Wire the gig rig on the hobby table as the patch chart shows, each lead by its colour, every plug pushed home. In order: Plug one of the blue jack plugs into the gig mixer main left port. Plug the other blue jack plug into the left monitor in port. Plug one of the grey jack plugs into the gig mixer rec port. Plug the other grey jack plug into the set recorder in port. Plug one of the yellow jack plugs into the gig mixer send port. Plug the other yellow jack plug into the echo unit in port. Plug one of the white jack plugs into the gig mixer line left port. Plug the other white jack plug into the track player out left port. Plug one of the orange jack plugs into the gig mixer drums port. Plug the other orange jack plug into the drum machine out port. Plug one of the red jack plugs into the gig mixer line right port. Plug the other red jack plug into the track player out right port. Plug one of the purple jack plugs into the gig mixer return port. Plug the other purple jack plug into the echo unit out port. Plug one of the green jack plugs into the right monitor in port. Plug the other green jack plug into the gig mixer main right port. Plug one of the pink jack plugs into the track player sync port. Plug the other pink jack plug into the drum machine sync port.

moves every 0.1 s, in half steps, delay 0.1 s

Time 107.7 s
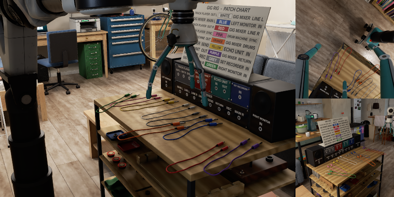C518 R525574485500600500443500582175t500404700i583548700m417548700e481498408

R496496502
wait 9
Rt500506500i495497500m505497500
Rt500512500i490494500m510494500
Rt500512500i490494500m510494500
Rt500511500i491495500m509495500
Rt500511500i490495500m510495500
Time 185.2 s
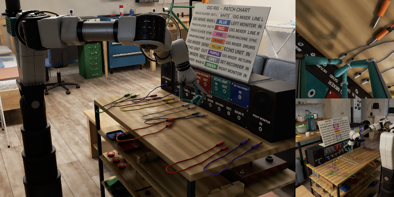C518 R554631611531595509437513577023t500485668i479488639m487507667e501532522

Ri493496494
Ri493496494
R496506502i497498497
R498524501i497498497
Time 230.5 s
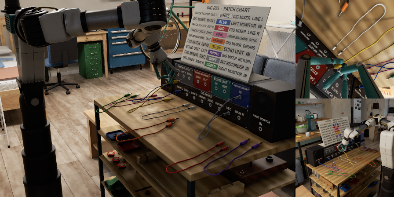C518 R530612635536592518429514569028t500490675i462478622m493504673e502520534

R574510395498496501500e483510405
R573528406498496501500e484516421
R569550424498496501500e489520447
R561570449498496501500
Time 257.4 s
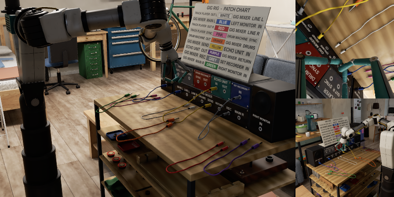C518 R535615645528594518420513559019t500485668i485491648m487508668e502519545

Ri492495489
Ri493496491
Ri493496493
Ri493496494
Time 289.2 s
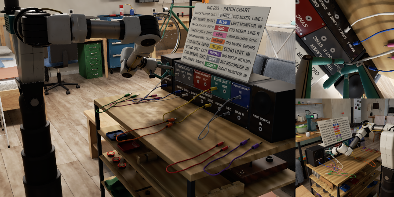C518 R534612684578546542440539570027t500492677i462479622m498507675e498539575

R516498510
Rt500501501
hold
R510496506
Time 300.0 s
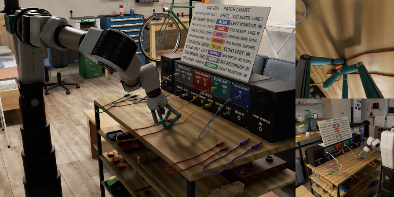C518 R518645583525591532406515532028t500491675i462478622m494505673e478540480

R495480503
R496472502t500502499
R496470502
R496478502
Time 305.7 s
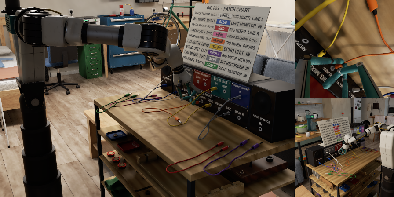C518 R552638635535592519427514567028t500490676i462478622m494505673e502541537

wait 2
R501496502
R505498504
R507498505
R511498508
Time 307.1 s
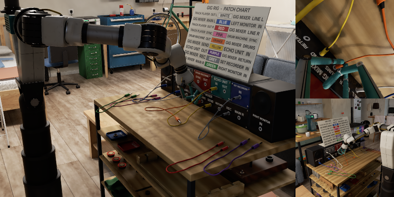C518 R556638637535592519427514567027t500491675i462478622m496506672e503542541

R515496512
R512496510
hold
R508494507
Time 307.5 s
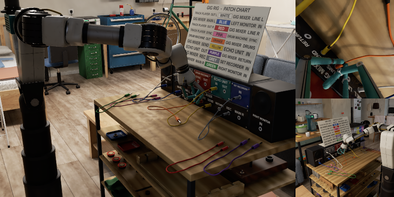C518 R558638638535592519427514567027t500491675i462478622m496506672e503542542

R505494504
R499494503
R496494500
R493496499
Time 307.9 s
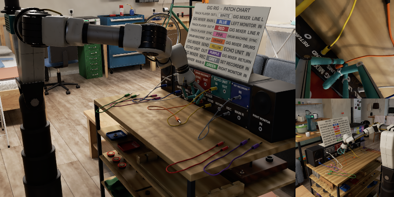C518 R557638638535592519427514567028t500491676i462478622m495505673e503542542

R493496499
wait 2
R496496500t500502499
Rm503496497
hold
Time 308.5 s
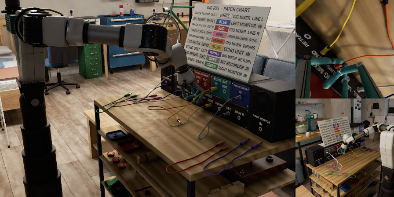C518 R557637637535592519427514567028t500490676i462478622m495505673e503542541

hold
hold
R496496500
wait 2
R495496498t500501500m502498499
Rt500501500m500500501
R495494498t500499500i501500501m499501500
R493494499t500498499i502501501m498501499
R490490498t500497499m498501499
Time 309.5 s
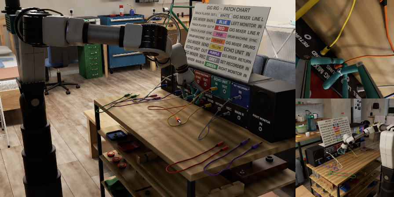C518 R556637637535592519427514567029t500488676i463478623m494506673e503542540

R487484496t500497498i509506513m497501499e501488493
R476474488t500497495i522513528m495502497
R463464481t500497494i534520533m494502496
R453458474500504500500t500499495i528516524m496501497
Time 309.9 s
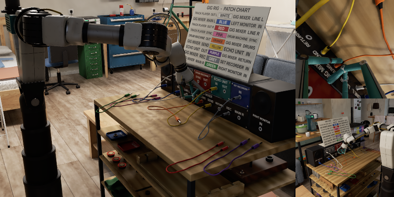C518 R553634635535592519427514567019t500485671i484491650m489507670e503539538

R453452474500512500500i525514516m499500498
R460454480500524500500t500501499i516509510
R469458484498534501500t500501499i511506506
R478460487498542501500
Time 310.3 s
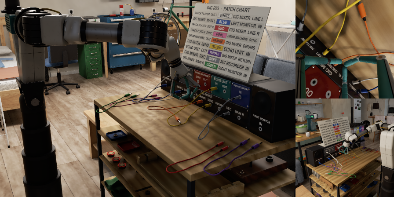C518 R547628632537592517432514572014t500485668i509505666m487507668e502536533

R483460489498546501500i502501501
R486460489499548498500e504482525
R486462489499548498500
R487462491499548498500
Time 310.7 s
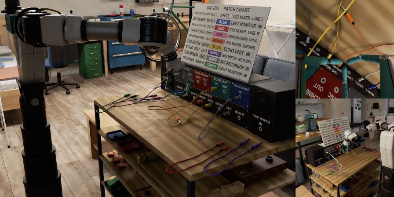C518 R545622629540592507453514587016t500485668i512507668m487507668e503534537

R488462490498548501500
R487462491498548501500
R488464490498548501500
R487466488500550500500
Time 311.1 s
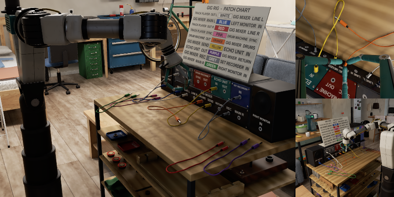C518 R544616627540592495478514596016t500485668i512507668m487507668e503532541

R486468487500550500500
R482474482499548498500
R480482479497548499500e499490516
R478490475497548499500
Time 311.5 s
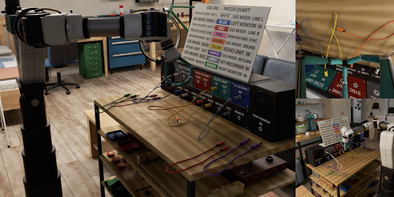C518 R542612623537592485505514599016t500485668i512507668m487507668e503530545

R477494473500548500500
R477498472500550500500
R478500471500550500500
R479504472498548501500
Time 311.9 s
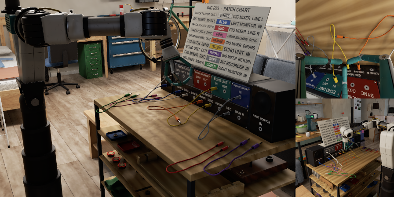C518 R538611618532592475532514594016t500485668i512507668m487507668e503530546

R480508474498548501500
R480514479500548500500
R482520478499548498500
R483524480499548498500e500512509
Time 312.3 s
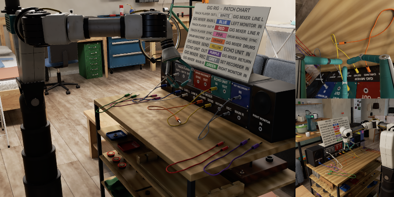C518 R535613613524592468556515582016t500485668i512507668m487507668e503533547

R484526481498548501500
R484524481500548500500
R484524481500544500500
R487518484500536500500
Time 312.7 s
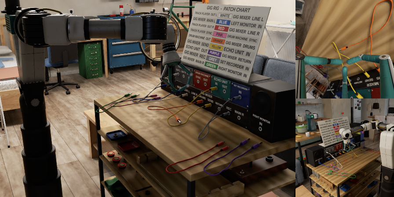C518 R532618609513591462577515562016t500485668i512507668m487507668e503535548

R491514487500526500500
R495506494500516500500
hold
hold
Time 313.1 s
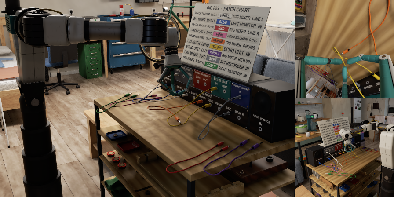C518 R531620608508591461584515552016t500485668i512507668m487507668e503536548

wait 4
R498498501
hold
hold
Ri494496504
Ri488493493
Ri488493492
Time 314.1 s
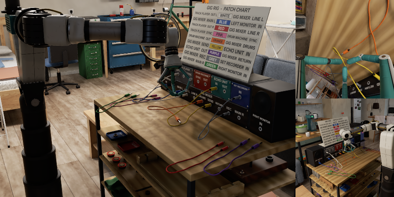C518 R531620608508591461584515552011t500485668i506503668m487507668e503536548

Ri488493491
Ri489494491
Ri489494490
Ri490494490
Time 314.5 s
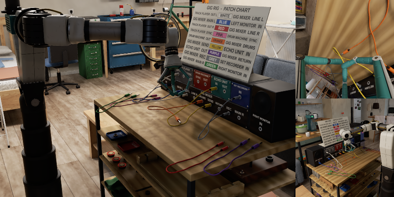C518 R531620608508591461584515552013t500485668i492496656m487507668e503536548

Ri491495489
Ri491495489
Ri492495489
Ri493496491
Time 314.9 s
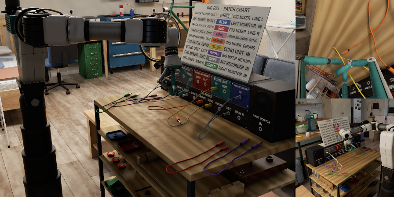C518 R531620608508591461584515552023t500485668i479488641m487507668e503536548

Ri493496492
Ri493496494
Ri493496494
R498508501i497498498
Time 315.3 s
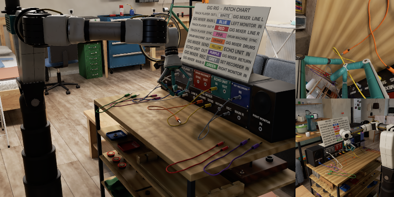C518 R531620608508591461584515552030t500485668i470483632m487507668e503536548

R497528499i497498497
R498554496i497498497
R498580496
R500594496i497499497
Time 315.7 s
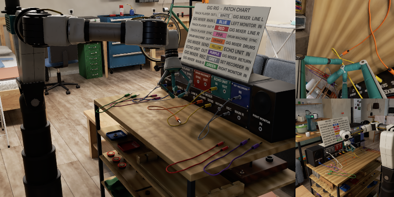C518 R531626607508591460584515552032t500485668i467481628m487507668e503540549

R499596494i497499497e494546510
R499582494i497499497
R499562494i498498497
R498544492i498499497
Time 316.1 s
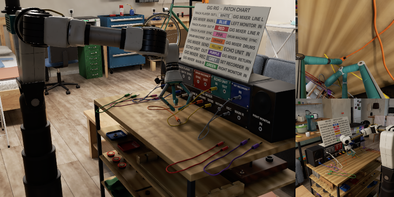C518 R531641606508591460584515552035t500485668i464479625m487507668e502547550

R499526494i499499498
R497514495
hold
hold
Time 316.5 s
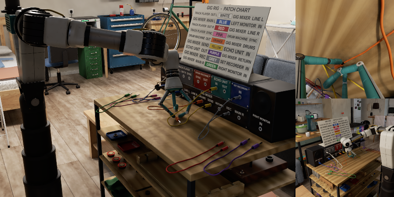C518 R531645605508591460584515552036t500485668i462478623m487507668e501549550

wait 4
Rt500502502m503498502
hold
Rt500502502
Rt500502502m503498502
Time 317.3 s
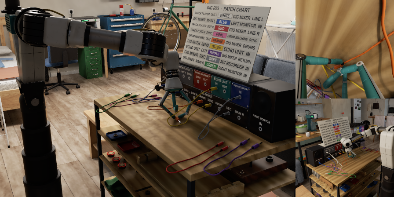C518 R531646605508591461584515552032t500487670i462478623m490506670e501549550

Rt500502502
Rt500502502m503498501
Rt500502502m504498500
Rt500502502m504498499
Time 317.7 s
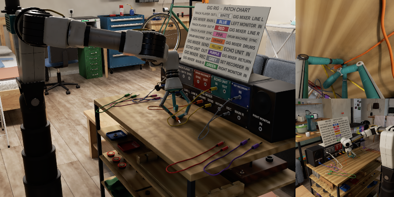C518 R531645605508591461584515552029t500489672i462478623m492504672e502549550

Rt500502502
Rm503498498
Rt500502502
hold
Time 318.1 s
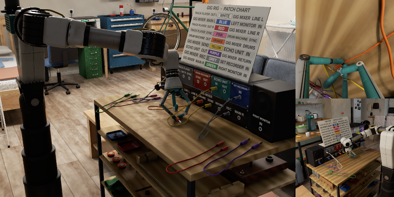C518 R531645605508592461584515552028t500490674i462478623m494505672e502549550

hold
Rm502497498
Rt500502500
hold
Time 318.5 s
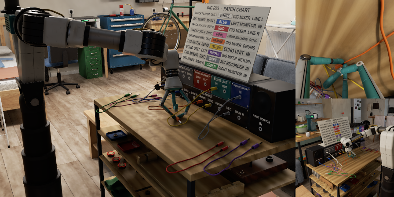C518 R531645605508592461584515552028t500490675i462478623m494505672e502549550

R499500498t500503500
R498496501
R498490505
R494486519
R489484535t500502500
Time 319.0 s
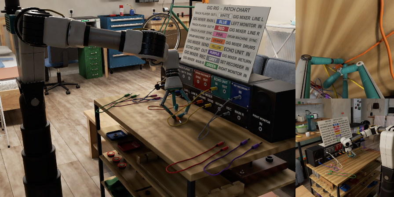C518 R531644606508592461584515552028t500491676i462478623m494505672e502548550

R485484550
R482486557t500503500
R483484554m502496499
R487482540t500503500
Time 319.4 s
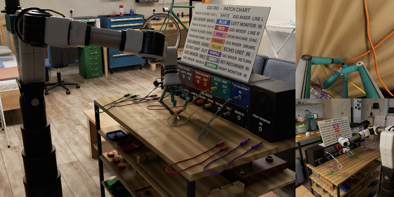C518 R529642615508591460584515552028t500491677i462478623m494506673e501549558

R492482524
R495486512
hold
hold
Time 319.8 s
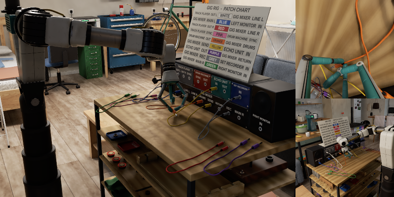C518 R528640617508591460584515552028t500491678i462478623m494506673e501548560

hold
R498488501e502490499
R496480500500496500500
R494468501500488500500
R490460498500476500500
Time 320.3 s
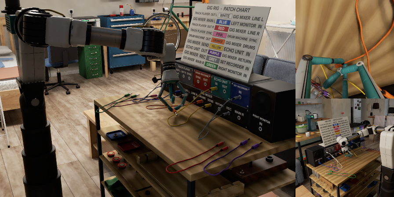C518 R528638617509592461583515554028t500491678i462478623m494506673e501546559

R486458498498466501500
R484460499498458501500
R484462499498454501500
R483462497499454503500
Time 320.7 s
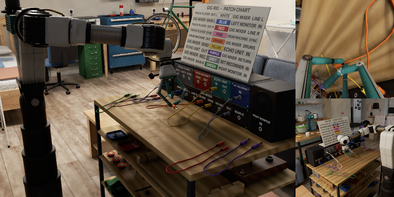C518 R527631617517591463570515570028t500491678i462478623m493505673e502542556

R483462497499452503500e505470470
R485462497501452502500
R487464500501452502500
R491464500500452500500
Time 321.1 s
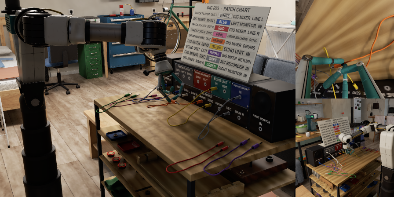C518 R526627617524592468551516584028t500491678i462478623m493505673e503538550

R498466501498452501500
R505466504498452501500
R512466505501452502500
R514466506501452502500
